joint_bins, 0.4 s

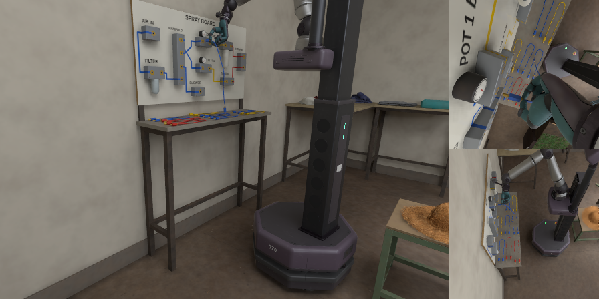R joints 19 29 42 91 -1 55 118, 552 203 1193, 17 83 -52, -8 -52 -85, 0, tips 17 36 107, 19 52 108, 6 45 63, -10 43 57, -22 42 51. Torso joints 812. Base. Camera -670 1207 996, 71 -66 -25, -67 -74 2

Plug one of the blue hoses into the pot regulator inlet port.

123 136 125 115 125 139 128 0 128 128 128 128 128 128 128 128 128 128 128 128 128 128 128 128 128 128 128
